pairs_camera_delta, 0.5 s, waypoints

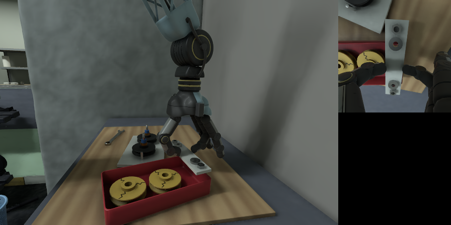R 48 114 463, -2 98 21, 93 -6 36, 33, tips 0 -29 159, 30 102 174, 0 26 160, -30 97 176. Camera 299, 2 -98 -21

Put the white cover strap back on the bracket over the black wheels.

position x=-102 y=-70 z=+162 rotation rx=-0.6 ry=+19.5 rz=+4.5 grip=-15 thumb thumb_x=+0 thumb_y=+16 thumb_z=-8 index index_x=+0 index_y=+6 index_z=-5 middle middle_x=+0 middle_y=-24 middle_z=-13 ring ring_x=+0 ring_y=+0 ring_z=+0
